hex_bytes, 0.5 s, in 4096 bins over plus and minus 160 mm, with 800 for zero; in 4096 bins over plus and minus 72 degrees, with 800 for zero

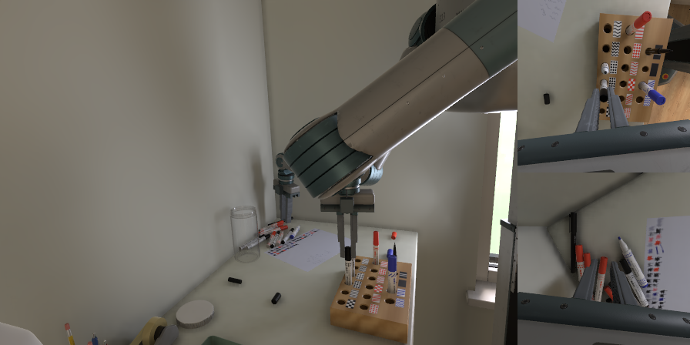R 78 479 1279, -6 99 11, 49 12 -86, 26. L 204 392 765, 0 100 0, 97 0 -26, 16. Base. Camera 530, -2 21 98, 100 8 0

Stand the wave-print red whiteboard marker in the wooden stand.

7FE803959800800800CC0800800800800800800ECF800800800
